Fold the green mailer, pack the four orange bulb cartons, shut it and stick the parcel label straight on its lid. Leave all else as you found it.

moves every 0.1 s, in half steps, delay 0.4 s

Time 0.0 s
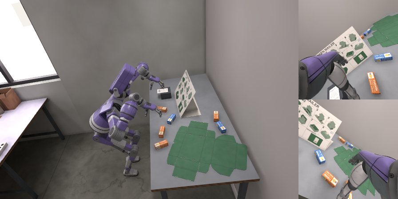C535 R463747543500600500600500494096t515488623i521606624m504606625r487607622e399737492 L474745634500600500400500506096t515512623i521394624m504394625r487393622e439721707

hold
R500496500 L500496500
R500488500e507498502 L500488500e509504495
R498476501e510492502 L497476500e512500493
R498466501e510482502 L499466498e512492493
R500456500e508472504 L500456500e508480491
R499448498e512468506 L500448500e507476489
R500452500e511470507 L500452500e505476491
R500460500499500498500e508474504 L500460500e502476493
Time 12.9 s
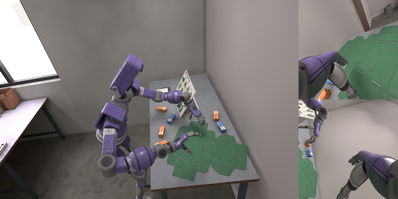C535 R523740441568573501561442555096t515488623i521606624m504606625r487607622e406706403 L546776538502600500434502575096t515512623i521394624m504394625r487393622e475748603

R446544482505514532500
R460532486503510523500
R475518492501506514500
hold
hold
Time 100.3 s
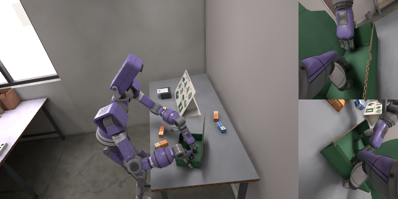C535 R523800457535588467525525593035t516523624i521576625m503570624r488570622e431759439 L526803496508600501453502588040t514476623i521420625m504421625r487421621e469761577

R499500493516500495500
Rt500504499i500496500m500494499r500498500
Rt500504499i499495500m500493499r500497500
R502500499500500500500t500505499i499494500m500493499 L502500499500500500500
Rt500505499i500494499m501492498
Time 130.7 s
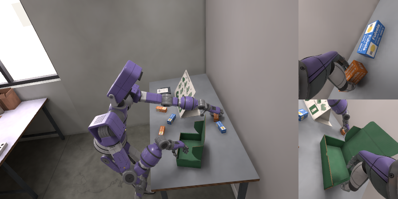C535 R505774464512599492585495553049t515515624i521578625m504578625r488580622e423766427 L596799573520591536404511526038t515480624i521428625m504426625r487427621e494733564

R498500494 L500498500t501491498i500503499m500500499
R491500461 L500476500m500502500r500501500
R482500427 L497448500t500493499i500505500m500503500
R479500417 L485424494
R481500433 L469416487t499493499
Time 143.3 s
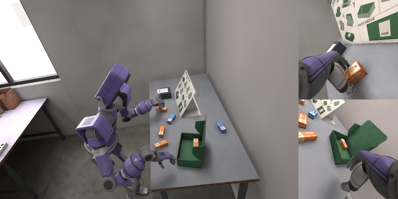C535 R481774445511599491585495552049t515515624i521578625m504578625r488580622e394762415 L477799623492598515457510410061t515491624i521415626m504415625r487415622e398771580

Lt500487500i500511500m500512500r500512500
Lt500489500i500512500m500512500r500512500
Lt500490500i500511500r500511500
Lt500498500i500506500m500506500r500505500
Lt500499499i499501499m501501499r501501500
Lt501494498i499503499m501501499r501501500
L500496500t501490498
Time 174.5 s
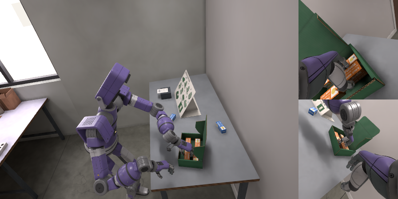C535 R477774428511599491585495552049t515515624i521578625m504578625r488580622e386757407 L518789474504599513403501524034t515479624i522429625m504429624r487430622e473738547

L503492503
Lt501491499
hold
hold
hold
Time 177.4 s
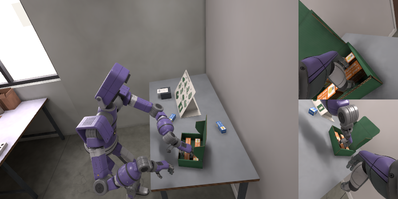C535 R477774428511599492585495552049t515515624i521578625m504578625r488580622e386757407 L518793474504599514403501524034t515478624i522429625m504429624r487430622e472740547

L502486506e508488506
L503492503
hold
hold
hold
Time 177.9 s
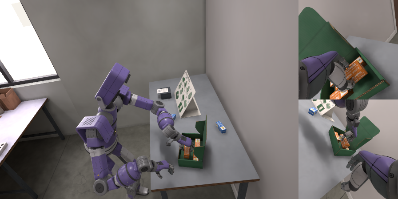C535 R477774428511599491585495552049t515515624i521578625m504578625r488580622e386757407 L518782476503599513403500524034t515478624i522429625m504429624r487430622e474736550

L495522484
L492544471
L493556469
L498552481t501491499i499505500r501502500
L499550496
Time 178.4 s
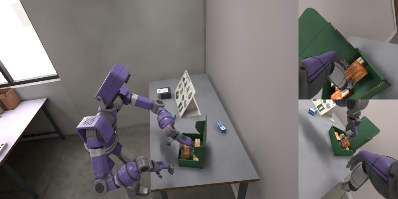C535 R477774428511599491585495552049t515515624i521578625m504578625r488580622e386757407 L518783476503599513403500524034t515478624i522429625m504429624r487430622e475736549

L499542506
L500532510
L503518510
L503508507
hold
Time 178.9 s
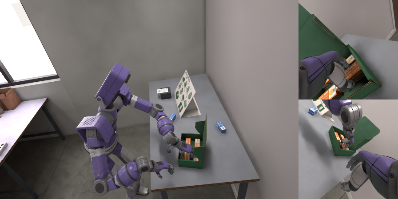C535 R477774428511599491585495552049t515515624i521578625m504578625r488580622e386757407 L517796472503599514403500524034t516478624i521429626m504429625r488430622e471741544

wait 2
Rt500495500i500506500m500506500r500505500 Lt500496499i500503499m500501500
Rt500492500i500509500m500508500r500508500 Lt500501500i500501500m500501500r500501500
Rm500507500 Li500499500m500499500r500499500
Lt500501500i500498500m500498500r500498500
Lt500501500i500497500m500497500r500496500
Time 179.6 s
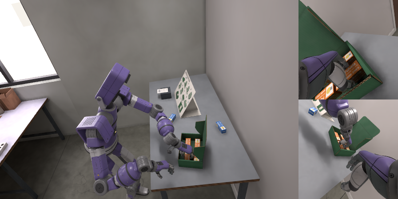C535 R477774428511599491585495552049t515515624i521578625m504579625r488580622e386757407 L517798473503599514403500524034t516478625i521429626m504429625r488430622e470742545

Lt500503500i500497500m500496500r500496500
Li500497500
Lr500498500
hold
Li500498500r500498500
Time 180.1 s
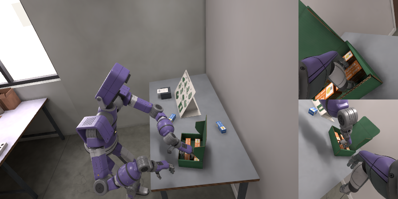C535 R477774428511599491585495552065t515507624i521587625m504586625r488587622e386757407 L517798473503599514403500524039t516481625i521427626m504427625r488428622e470742545

R508502504503498497500 L500486503i500499500
R519506510509492492500 L501458507t499500500e513480510
R532510518517486486500 L504428512499500498500t499499500i500501500e520468522
R545514523523482484500 L508404519499500496500r499500499e524462529
R551516528526480481500 L512406521494502487500m500500501e519470536
R555516530529480479500 L518420516490504475500
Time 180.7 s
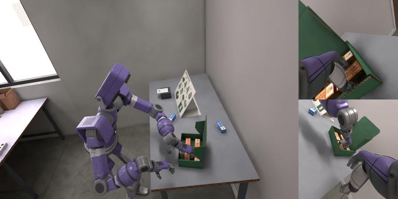C535 R478775428513599493585493553065t515507624i521587625m504586625r488587622e386758408 L517796474503599514403500524044t516483625i521423626m504425625r488424622e471741546

R552516530528480477500 L519444510486506467500
R554518528528480477500 L521452506485506463500
R554516528526480479500 L521458506485506463500
R554518528526480481500 L521458506485506463500
R551518528526480481500 L522460508485506463500
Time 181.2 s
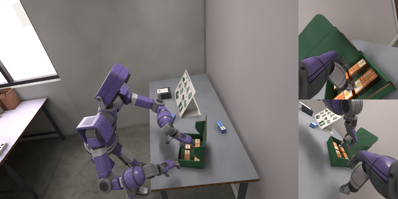C535 R491778436527594518572468561065t515507624i521587625m504586625r488587622e393762415 L521775477516598508404514525043t515482625i521424626m504424626r487424621e475735556

R549518525523482481500 L522460505484506461500e495500532
R539514520519486485500 L522460505485506463500
R530510514514488489500 L523458507484508461500
R519506510509492492500 L522460508484508461500
R509502505 L521462506485506463500
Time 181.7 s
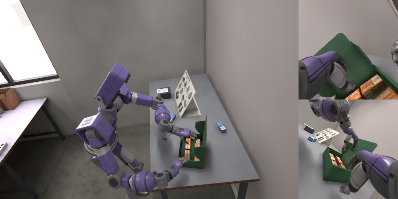C535 R505782444537581545552441562065t515507624i521587625m504586625r488587622e408763423 L527763478548588493416548526043t515482625i521424626m504424626r487424621e474736564

L523460507485506463500
R500500500 L524460504484506464500e493504513
L523462507484506464500e495502509
L523462507484506461500e495504504
L523464507485506463500
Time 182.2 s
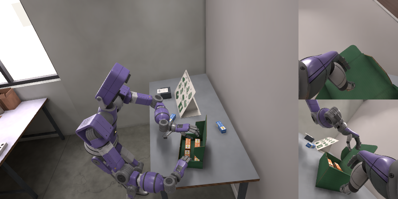C535 R510783447540573556543432559065t515507624i521587625m504586625r488587622e415761426 L534752480573565479439576522043t515482625i521424626m504425626r487424621e471737571

L522466505486506467500
L518472503489504473500
L514480501491502479500
L508486501494502487500
L506492501497502493500
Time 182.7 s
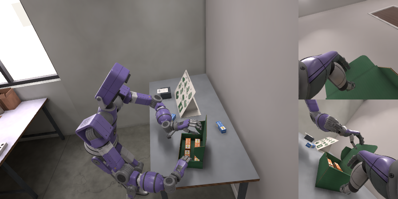C535 R510783447540573555543432559065t515507624i521587625m504586625r488587622e415761426 L541741481588535468467594513043t515482625i521424626m504425626r487424621e470738572

hold
hold
hold
R502518506500498500500 Lt500505500i500495500m500495500r500495500
R504534512 Lt500510500i500490500m500489500r500489500
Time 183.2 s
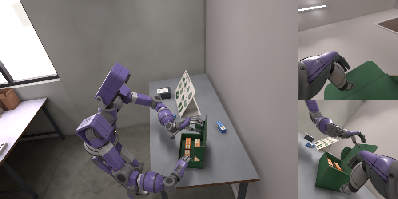C535 R510783447540573555543432559065t515507624i521587625m504586625r488587622e415761426 L544736481591521464480598508043t515482625i521424626m504425626r487424621e470739570

R504536512 Lt500515500i500485500m500485500r500485500
R503528507 Lt500517500i500483500m500483500r500483500
R501526504 Lt500518499i500486500m500483499r501486500
R500526503 Lt500515498i500487498m500485499r501488500
R500526500 Li500492498
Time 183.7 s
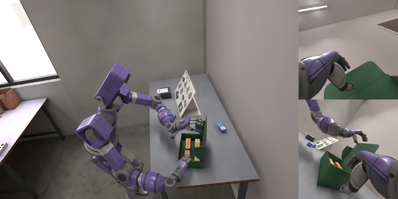C535 R511788449539573556542432560065t515507624i521587625m504586625r488587622e416761428 L544736481591521464480598507057t515489625i521417626m504417626r487416621e470739570

R500532500i499498500 Lm500496500r500494500
hold
Ri499493501m500492501
R501522504i499491501m500490501
Ri499489501m500488501 L509502498
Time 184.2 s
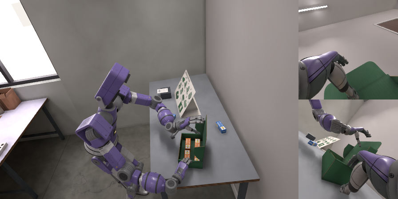C535 R511792449540572557541431559069t515507624i522591625m504592625r488587622e418761429 L543736481591521464480598507096t515511623i521396624m504395625r488396622e470739570

Ri499488501m500487501 L545512489500498500500
Ri499487501m500486501 L576524479e518494446
Ri499487501m500485501 L559536483e512498454
Ri499487500m500485500 L516542495
Ri499486500m500483500 L475532507
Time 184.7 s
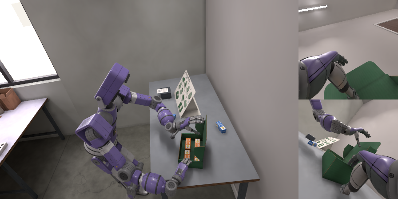C535 R511793449541571557540429558072t515507624i521593625m504594625r488587622e418761429 L544737481591521464480598507096t515512623i521395624m504394625r488393622e471739568

Ri500485500m500483500 L449518513
Ri500485500m500482499 L423516519
L405526523e471524550
R500526503494500508500i499485500m500482499 L421530518e475520536
Ri499485500m500481499 L446534513e480516519
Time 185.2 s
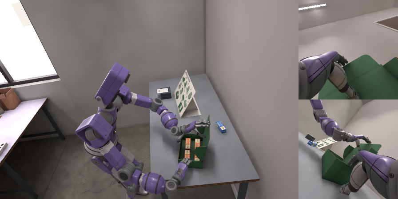C535 R511793449542570558540429558069t515507624i521590625m504591625r488587622e418761430 L550744479591521465481598507096t515512623i521394624m504393625r488393622e470741565

R500528500i499485500 L461538509503500507500
Rm500481498 L459540510507500515500
L456542513508500519500
Ri499485500m501481498 L459540513508500522500
Rm501480498 L476536509509500524500
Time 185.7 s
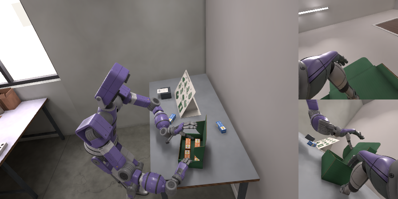C535 R511792450542570558540429558067t515507624i521588625m504589626r488587622e419760430 L531751484591521465480598508096t515512623i521394624m504394625r488393622e464746574

L495530504510500525500
Rm501480497 L508526501511500527500e509486508
L512512498511500530500e515480506
Ri500486499 L502476499511500532500e521468514
Rm500480497 L491436502512500534500e530454517
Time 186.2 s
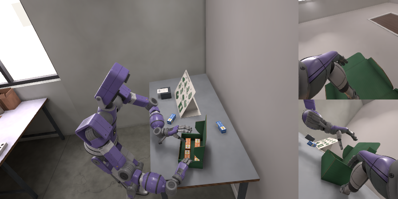C535 R512792450542570558539429558066t515507624i521587626m504589626r488587622e419760430 L521761487585540467462592514096t515512623i521395624m504394625r488393622e460748579

Rm500479497 L498412501515500534500e539440510
L512408498514500533500e544434497
L515438496509500524500
L507470497
Ri499487500 L503494497501500504500
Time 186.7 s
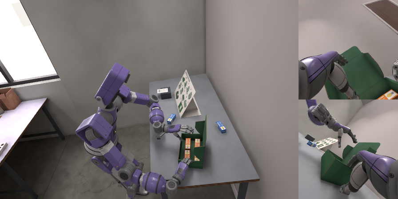C535 R512792450542570558539429558066t515507624i521586625m504588625r488587622e419761430 L520756487571565473439576523096t515512623i521395624m504394625r488393622e466738582

hold
hold
Ri499487500m501479496
hold
Rm501478496 L506502498
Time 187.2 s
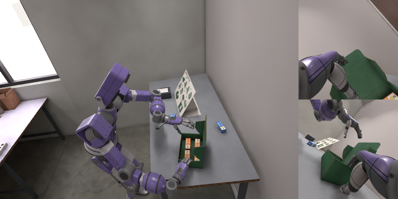C535 R512792450542570558539429558065t515507624i521586625m504588625r488587622e419761430 L521745487561576476430566527096t515512623i521395624m504394625r488393622e471732581

L509504498
Ri499488499
hold
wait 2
L518494493498500491500
Rm500478496 L534488491495500484500
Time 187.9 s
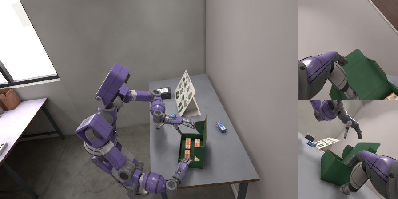C535 R512792450542570558539429558065t515507624i521586625m504588625r488587622e419761430 L522745487561575476430566527096t515512623i521395624m504394625r488393622e471732581

Ri500489500 L550482485490500475500
Rm500477496 L559478483488500469500e500510484
R496532498 L564476481487500465500e502510477
Ri499489500m501477496 L567476481487500465500
L573492482490500472500
Ri499490500 L576506479494500479500
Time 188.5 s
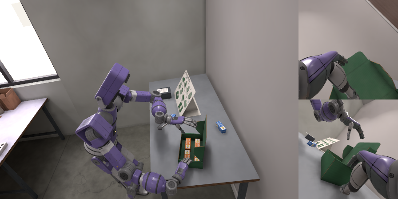C535 R512792450542570558539429558065t515507624i521586625m504588625r488587622e419761430 L529742485571565473439576523096t515512623i521395624m504394625r488393622e470734579

L566514483494500487500
L548516486495500491500e507504471
L523528494498500494500
L502538499498500494500
Rm501476496 L477534503495500491500
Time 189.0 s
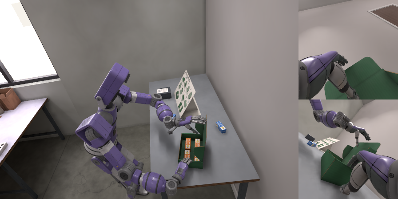C535 R512792450542570558539429558065t515507624i521586625m504588625r488587622e419761430 L547738480584543468460590516096t515512623i521395624m504394625r488393622e471737570

Ri500490501 L457520507494500487500
L432526514494500479500
L417536516491500476500i500505502e465536523
Ri499490500 L429542514493500482500i500508503
Rm501475495 L449548510i500512505
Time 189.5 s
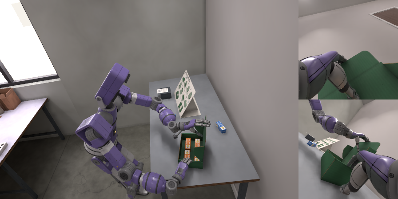C535 R512792450542570558539429558065t515507624i521586625m504588625r488587622e419761430 L548743480587535467467594512096t515512623i521391623m504394625r488393622e469742569

L461554509503500507500i500515506r500503501
L464560509507500518500i500518507r500506502
Ri500490499 L462566513510500525500i499522508r500507502
L463556515511500527500i499521507r500506502
L478542510511498527500i499515504r499500500e492496522
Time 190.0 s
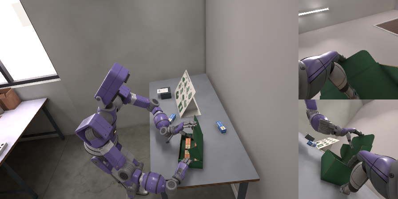C535 R512792450542570558540429558066t515507624i521587626m504588625r488587622e419761430 L531748484592519465482598507096t515512623i521383619m504393625r488389620e462748574

L494536505513498528500r500498500
Ri499491500 L510530502511500530500i499508502
Rm500476495 L513520500512500531500i499506501
L505482503513498535500i499505501
Ri499492500 L494442505515498537500i499504501e531454516
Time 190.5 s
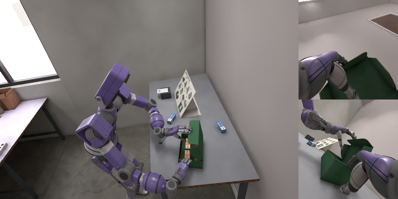C535 R512792450542570558540429558065t515507624i521586625m504587625r488587622e419761430 L521760486586539467463592514096t515512623i521399626m504394625r487395622e458750579

L500412503515500537500i499502500e546438509
L512414498512500534500i499500500e549434496
L515436496509500524500
L507470497504500512500i500496499
Rm500476496 L503494497i501495498
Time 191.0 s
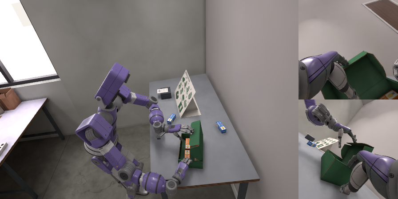C535 R512792450542570558539429558065t515507624i521586625m504587625r488587622e419761430 L520756488571565473440576523096t515512623i521401626m504394625r488393622e464741582

L503498497i501495498
Ri500493500
Rm501476496 Li500498500
L504504499501500502500
L507498497501500504500
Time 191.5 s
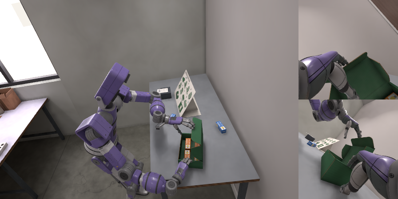C535 R512792450542570558539428558065t515507624i521586625m504587625r488587622e419761430 L522745488562575477430566527096t515512623i521397625m504394625r488393622e469735581

L519484492503498510500
L530466486505496516500
L540450480509494524500
L548440476511492530500
Ri499494500 L554436474511492532500e543434439
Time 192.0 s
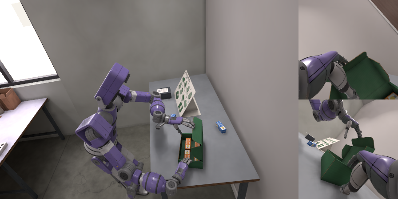C535 R512792450542570558539429558065t515507624i521586625m504587625r488587622e419761430 L522745487560576477429565527096t515512623i521394624m504394625r488393622e470733579

L555446476511492532500e538434438
L559464475508494532500e528444436
Rm500476496 L565482473508494532500e520452430
L571504473508494529500
Rm501476497 L571520476507494528500
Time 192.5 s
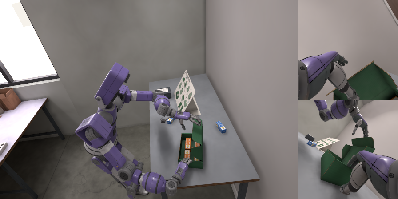C535 R512792450542570558539429558065t515507624i521586625m504587625r488587622e419761430 L532731483542590487414544527096t515512623i521395624m504394625r488393622e480719566

L574530476507494528500
Ri500494501 L559534480507494525500
L525548490506496523500
Rm500475496 L490558500505498519500
Ri500493500 L456554513503500510500
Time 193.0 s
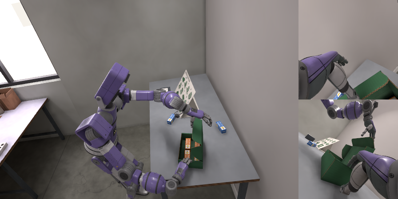C535 R512792450542570558539429558065t515507624i521587625m504587625r488587622e419760430 L547730477516599496404517524096t515512623i521395624m504394625r488393622e483709546

L437548518501500504500
L431544517e497544559
L435548515e493540552
Ri499493499 L437556515e490542544
Rm500474495 L448554512e488540536
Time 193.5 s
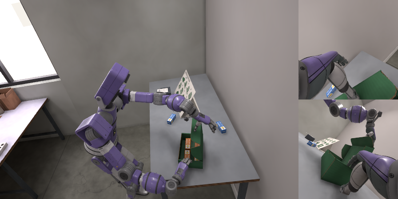C535 R512792449542570558539428558066t515507624i521587626m504588626r488587622e419760430 L545741476500600500403500523096t515512623i521395624m504394625r488393622e482713545

L464550509
L480542504
L491542502
L499544498
L504546499t500498500
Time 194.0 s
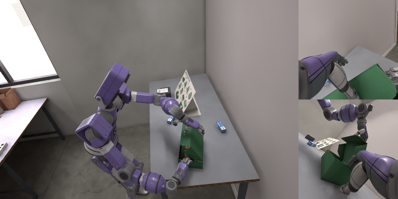C535 R512792450542570558539428558065t515507624i521586625m504587625r488587622e419761430 L529753480500600500403500523096t515512623i521395624m504394625r488393622e480723556

L509540498499500496500
L509536498499500493500t500495501
Ri500494501 L507532497498500488500t500494501
L504530499497500487500t500493502
Ri501494501 L500530500496500485500
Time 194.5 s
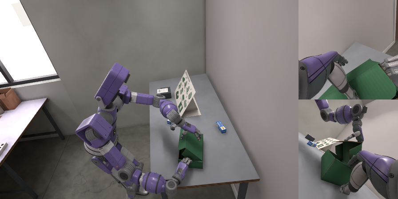C535 R512792450542570558539428558065t515507624i521586625m504587625r488587622e419761430 L527762481500600500403500522096t515515622i521395624m504394625r488393622e478728557

L495530504497500484500t500494501
L494528502497500484500t500493502
Ri500494500m501474495 L498520501498500488500e493510513
L504512499498500494500e498502507
hold
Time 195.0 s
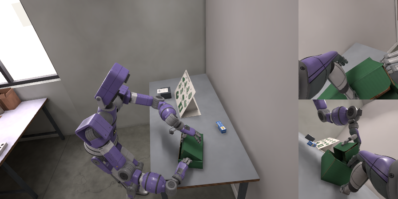C535 R512792450542570558539429558065t515507624i521587626m503587625r488587622e419761430 L526769481509600498403509522096t515515622i521395624m504394625r488393622e476733560

hold
hold
L499518498498500488500t500494501
Ri500495500 L490530498498500481500
L486540499495500478500
